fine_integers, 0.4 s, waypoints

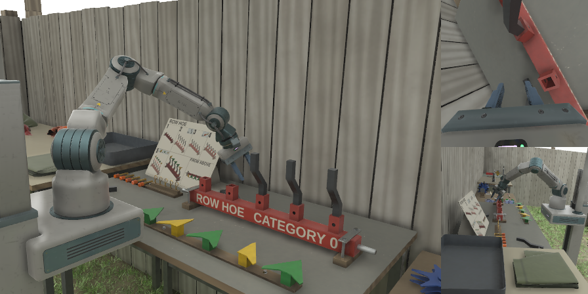R 623 -140 161, 39 -30 -87, -77 40 -49, 45. Base. Camera -464 -931 552, 75 63 -22, 65 -76 2
62275,-14003,16070,-14581,24672,-7084,4479,0,0,0

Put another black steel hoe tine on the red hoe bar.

68419,-10168,13116,-13130,24812,-3160,5085,-1,0,0
